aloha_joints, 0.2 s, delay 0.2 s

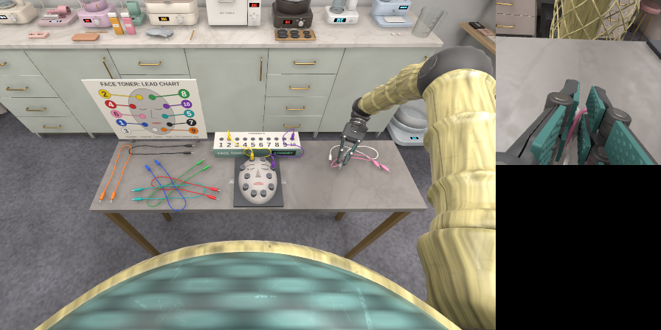R joints 96 23 9 58 -2 -95 12, 710 -387 56, -75 37 -55, 44 90 1, 11. Torso joints 788. Base. Camera 126 -2 808, 60 0 -80, 0 -100 0
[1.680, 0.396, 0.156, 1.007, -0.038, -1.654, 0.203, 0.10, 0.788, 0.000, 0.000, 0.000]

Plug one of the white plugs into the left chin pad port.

[1.849, 0.397, 0.130, 1.109, -0.141, -1.708, 0.162, 0.05, 0.788, 0.000, 0.000, 0.000]
